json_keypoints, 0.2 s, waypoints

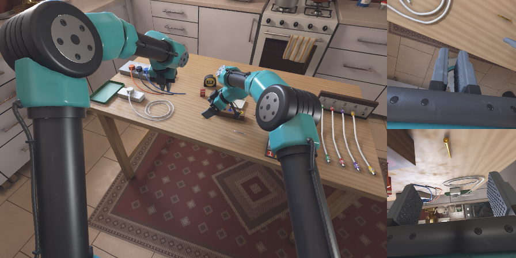R 793 79 70, 9 64 -76, -99 13 -1, 94. L 721 252 218, 24 1 -97, 2 -100 0, 13. Camera 49 15 702, 68 13 -72, 18 -98 0
{"right": {"points": [781.7, 2.8, 161.7, 849.0, 71.9, 70.4, 736.0, 86.9, 69.6]}, "left": {"points": [692.0, 251.4, 334.6, 721.6, 235.8, 218.2, 720.8, 268.5, 218.2]}}

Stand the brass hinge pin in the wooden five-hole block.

{"right": {"points": [781.5, 3.3, 158.4, 830.2, 75.2, 67.6, 756.9, 85.5, 66.7]}, "left": {"points": [691.3, 250.8, 334.6, 721.6, 235.6, 218.3, 720.6, 268.9, 218.5]}}
